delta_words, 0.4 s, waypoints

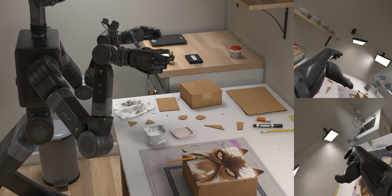R 62 526 1472, 93 10 36, 37 -5 -93, 39, tips 15 5 124, 16 75 109, 6 43 75, -10 40 66, -22 39 60. L -16 634 1990, 60 13 -79, -77 38 -52, 96, tips 15 12 123, 21 -106 124, 4 -106 125, -13 -107 122, -28 -104 102. Camera 1031, -1 42 91, 100 3 0

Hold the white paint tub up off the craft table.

R right 13 down 99 away 9 tipnear 9 cw 5 tipleft 6 close 21t501518483i502491499m500501500r500500501l500499501 L down 49 near 23 tipaway 8 cw 3 tipleft 12
